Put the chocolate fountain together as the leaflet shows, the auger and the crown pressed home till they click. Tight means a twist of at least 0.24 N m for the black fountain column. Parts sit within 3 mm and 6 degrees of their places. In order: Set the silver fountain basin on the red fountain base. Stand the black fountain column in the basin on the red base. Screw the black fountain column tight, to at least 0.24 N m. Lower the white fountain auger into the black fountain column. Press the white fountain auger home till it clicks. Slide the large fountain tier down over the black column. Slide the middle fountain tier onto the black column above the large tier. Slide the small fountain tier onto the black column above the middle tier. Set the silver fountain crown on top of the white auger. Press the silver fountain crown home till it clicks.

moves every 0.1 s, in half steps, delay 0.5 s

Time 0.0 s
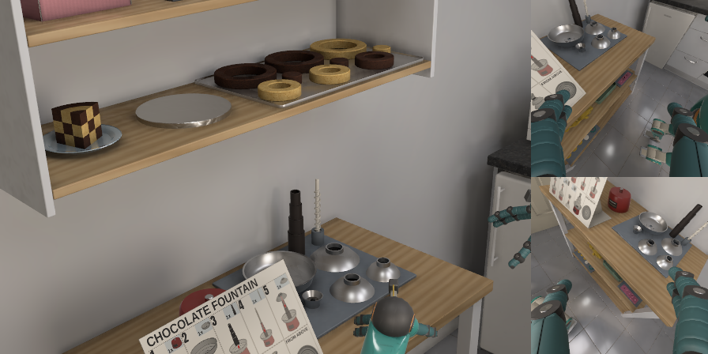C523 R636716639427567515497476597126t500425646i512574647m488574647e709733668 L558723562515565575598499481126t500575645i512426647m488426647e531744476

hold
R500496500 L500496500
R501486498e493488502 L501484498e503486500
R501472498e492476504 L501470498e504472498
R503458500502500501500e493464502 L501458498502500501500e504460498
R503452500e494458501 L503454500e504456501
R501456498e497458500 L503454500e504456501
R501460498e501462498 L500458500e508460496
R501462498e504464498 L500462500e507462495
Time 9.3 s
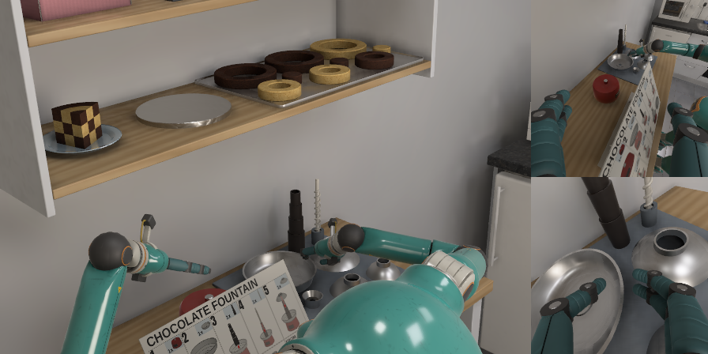C523 R528770716464563569593525526035t500473645i512525647m488525647e619738650 L447688575530556577593500464126t500575645i512426647m488426647e419714484

R500500500
hold
Rt500504500i500495500m500495500
Rt500505500
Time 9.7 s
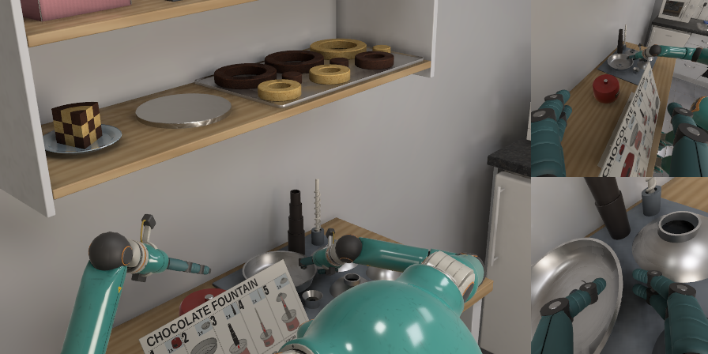C523 R527777715464563569593525526035t500473645i512525647m488525647e618743649 L447688575530556577593500464126t500575645i512426647m488426647e419714484

Rt500505500i500495500m500495500
Rt500505500i500495500m500495500
Rt500505500i500495500m500495500
Rt500505500i500495500m500495500
Rt500505500i500494500m500494500
Rt500505500i500495500m500495500
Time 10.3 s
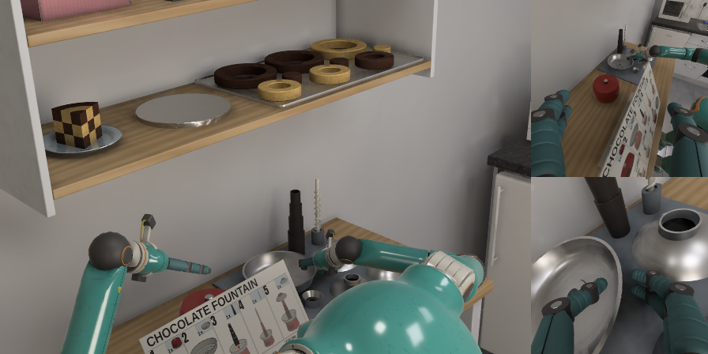C523 R527777715464563569593525526028t500477645i512522647m488522647e618743649 L447688575530556577593500464126t500575645i512426647m488426647e419714484

Rt500505500i500494500m500494500
Rt500505500i500494500m500494500
Rt500505500i500494500m500494500
Rt500505500i500494500m500494500
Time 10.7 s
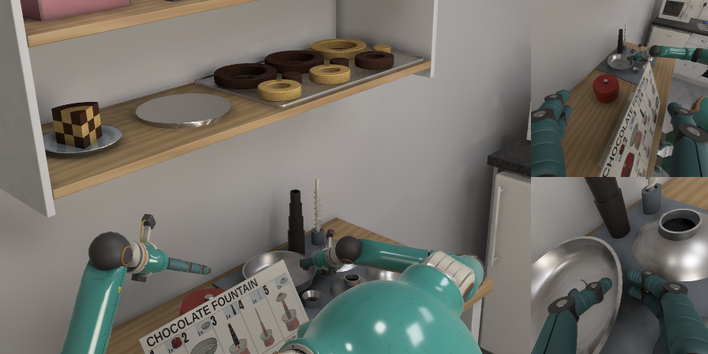C523 R527777715464563569593525526017t500483645i512516647m488516647e618743649 L447688575530556577593500464126t500575645i512426647m488426647e419714484

Rt500501499i500498499m500499499
Rt500513493i500489494m500490495
Rt500525485i500480489m500481490
Rt500532478i500474484m500475485
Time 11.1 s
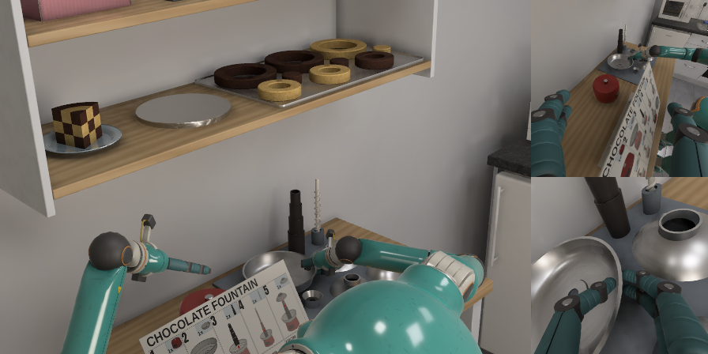C523 R527777715464563569593525526004t500488645i512510647m488510647e618743649 L447688575530556577593500464126t500575645i512426647m488426647e419714484

Rt500531479m500476486
R500496500498496506500i500474485
R500494500497494512500
R504490502497492518500
R504488502494488524500
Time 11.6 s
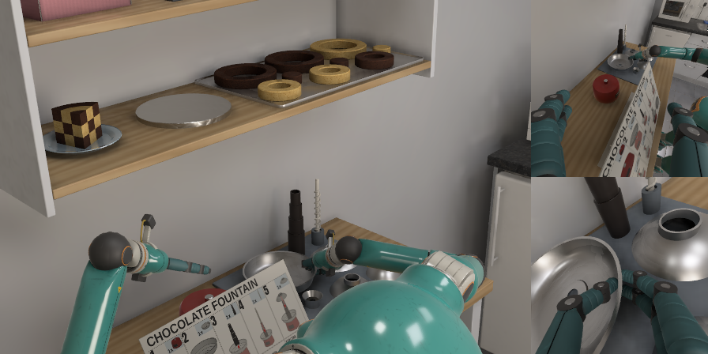C523 R527777715464563569593525526000t500491644i512507646m488506646e618743649 L447688575530556577593500464126t500575645i512426647m488426647e419714484

R504484502494488524500
R503480499494488524500i500477487
R501464498496490520500
R500452500496494514500i500479488m500473485
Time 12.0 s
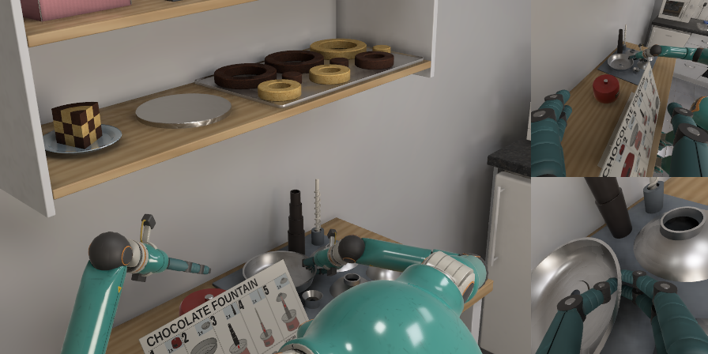C523 R527776715457561566590533528000t500491644i512506646m488506646e621742648 L447688575530556577593500464126t500575645i512426647m488426647e419714484

R500454500498496510500
R500466500498496510500
R501484498
R500494500
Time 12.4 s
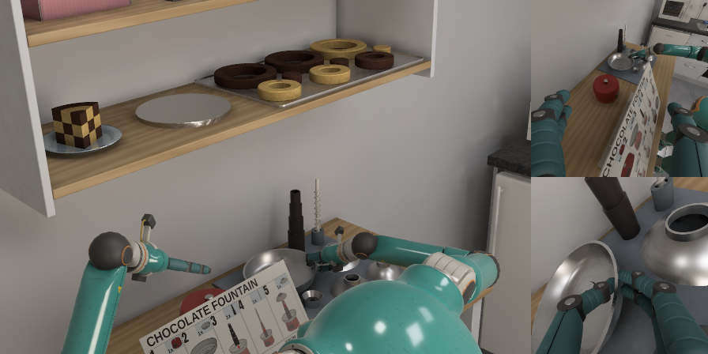C523 R527772715443556560581547534000t500491645i512504645m488508646e627739646 L447688575530556577593500464126t500575645i512426647m488426647e419714484

hold
R500498500
R499496497
R490486489499498502500
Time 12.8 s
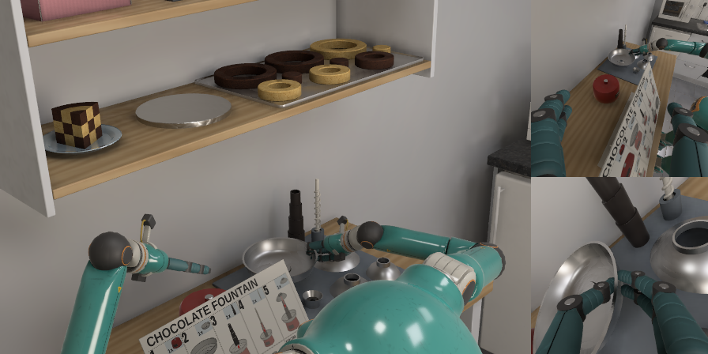C523 R527765715439554558578552535000t500491645i512504645m488508646e629734647 L447688575530556577593500464126t500575645i512426647m488426647e419714484

R475470476498494504500
R458454460497488503500
R445444446497484501500
R437440440497484501500
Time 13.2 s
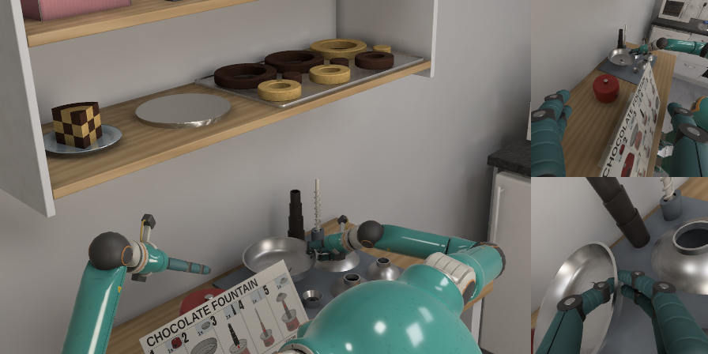C523 R527765715439554558578552535000t500491645i512504645m488508646e629734647 L447688575530556577593500464126t500575645i512426647m488426647e419714484

R434442437497484501500
R432444436498484504500t500532478i500480489
R433448434497484503500
R431450433497486501500
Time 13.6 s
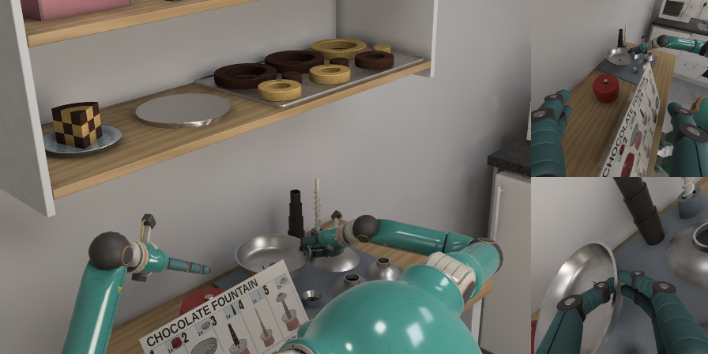C523 R519756708434554552575552540000t500491645i512505645m488508646e626731650 L447688575530556577593500464126t500575645i512426647m488426647e419713484

R431454433497486501500
R426462429497486503500
R426474429497486503500
R429492432497488501500
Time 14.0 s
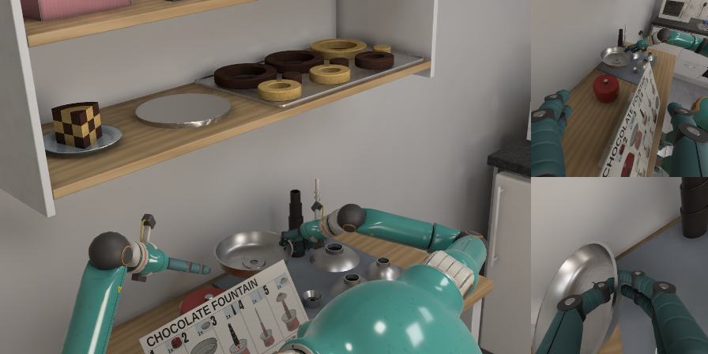C523 R504744694429555544570553548000t500491645i512505645m488508646e617730655 L447688575530556577593500464126t500575645i512426647m488426647e419714484

R436510437497488501500
R452526451497490501500
R467534466497492503500
R485536485498494504500
